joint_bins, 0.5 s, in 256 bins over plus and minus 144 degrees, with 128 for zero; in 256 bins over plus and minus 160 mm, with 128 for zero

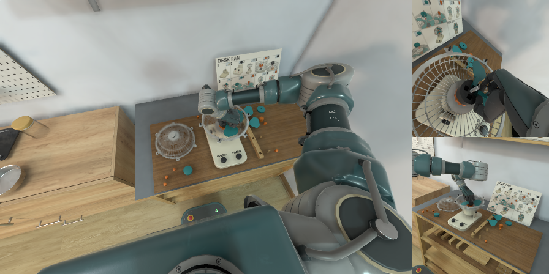R joints 82 42 -108 107 63 -105 159, 469 -211 170, 0 0 -100, 2 -100 0, 2, tips 18 33 106, 20 56 107, 7 45 63, -10 43 56, -22 42 51. Torso joints 842. Base. Head -14 60. Camera 119 -18 726, 48 -11 -87, -23 -97 0

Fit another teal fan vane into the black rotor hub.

128 128 128 128 128 128 128 35 127 122 129 127 134 128 128 127 133 128 125 131 127 128 130 128 128 128 128 128 128
